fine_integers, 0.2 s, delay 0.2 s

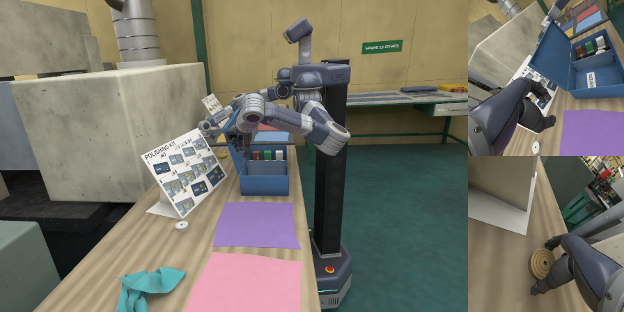R 641 -117 17, 0 0 -100, 73 68 0, 92, tips 15 -7 125, 24 100 126, 7 100 125, -10 40 66, -21 39 60. L 384 412 269, 6 -17 -98, -32 93 -18, 36, tips 15 -21 124, 24 -72 125, 6 -72 126, -10 -40 66, -22 -39 59. Base. Camera 430 1348 603, -1 -94 -35, -100 4 -8
64080,-11703,1724,12591,28765,-9,9156,1502,-671,12459,2395,10005,12566,672,9964,12541,-962,4043,6620,-2139,3873,5969,38421,41215,26897,-5182,30574,-2827,3606,1512,-2132,12428,2362,-7245,12496,616,-7231,12554,-1013,-3996,6602,-2167,-3919,5916,0,0,0

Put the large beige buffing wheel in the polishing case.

64099,-11743,1565,12592,28763,-9,8249,1508,-166,12468,2391,9511,12572,670,9343,12540,-964,4049,6634,-2139,3915,5942,38428,41209,26893,-5181,30570,-2816,3565,1483,-2097,12429,2359,-7251,12494,612,-7174,12549,-1019,-4002,6578,-2159,-3943,5829,2,4,-1
